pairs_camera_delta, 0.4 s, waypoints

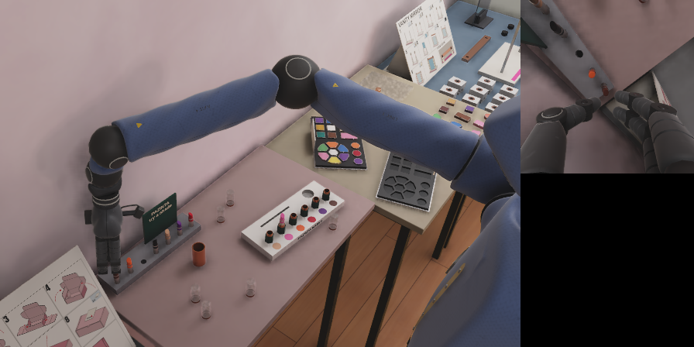R -370 215 1408, -9 84 54, 21 54 -81, 20, tips 0 -22 177, 15 21 178, -15 21 178. Camera 1211, 4 -75 -66

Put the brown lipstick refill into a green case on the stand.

position x=-2 y=+33 z=+30 rotation rx=-0.1 ry=+0.3 rz=+0.4 grip=-1 thumb thumb_x=+0 thumb_y=+0 thumb_z=+0 index index_x=+0 index_y=+0 index_z=+0 middle middle_x=+0 middle_y=+0 middle_z=-1
